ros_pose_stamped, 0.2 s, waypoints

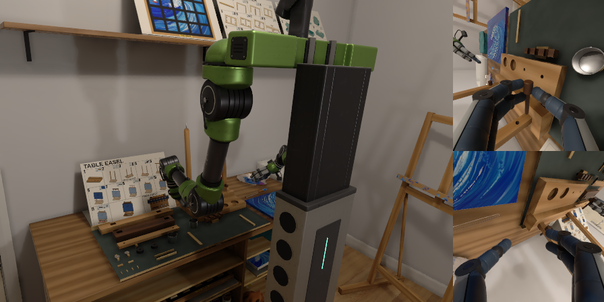R 507 -349 140, 48 62 -62, -35 78 51, 54, tips 0 -36 146, 12 35 147, -12 35 147. L 502 46 112, -6 -77 -63, -5 64 -77, 9, tips 0 13 145, 12 -15 146, -12 -10 146. Base. Camera -619 762 773, 75 -59 -29, -61 -79 6
right_pose: {position: {x: 0.5074, y: -0.3494, z: 0.1399}, orientation: {x: -0.092, y: 0.895, z: 0.316, w: 0.300}}
right_gripper: {position: 0.0543}
right_thumb: {thumb_x: 0.0000, thumb_y: -0.0363, thumb_z: 0.1457}
right_index: {index_x: 0.0115, index_y: 0.0351, index_z: 0.1465}
right_middle: {middle_x: -0.0115, middle_y: 0.0352, middle_z: 0.1467}
left_pose: {position: {x: 0.5016, y: 0.0461, z: 0.1117}, orientation: {x: 0.012, y: -0.904, z: 0.426, w: 0.038}}
left_gripper: {position: 0.0092}
left_thumb: {thumb_x: 0.0000, thumb_y: 0.0135, thumb_z: 0.1448}
left_index: {index_x: 0.0115, index_y: -0.0152, index_z: 0.1464}
left_middle: {middle_x: -0.0115, middle_y: -0.0104, middle_z: 0.1460}
base: {forward: 0.0000, left: 0.0000, turn_left: 0.000}

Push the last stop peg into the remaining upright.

right_pose: {position: {x: 0.5076, y: -0.3492, z: 0.1398}, orientation: {x: -0.092, y: 0.895, z: 0.316, w: 0.300}}
right_gripper: {position: 0.0548}
right_thumb: {thumb_x: 0.0000, thumb_y: -0.0358, thumb_z: 0.1458}
right_index: {index_x: 0.0115, index_y: 0.0349, index_z: 0.1466}
right_middle: {middle_x: -0.0115, middle_y: 0.0348, middle_z: 0.1467}
left_pose: {position: {x: 0.5375, y: 0.0217, z: 0.1116}, orientation: {x: 0.015, y: -0.886, z: 0.461, w: 0.037}}
left_gripper: {position: 0.0000}
left_thumb: {thumb_x: 0.0000, thumb_y: 0.0071, thumb_z: 0.1426}
left_index: {index_x: 0.0115, index_y: -0.0076, index_z: 0.1437}
left_middle: {middle_x: -0.0115, middle_y: -0.0054, middle_z: 0.1444}
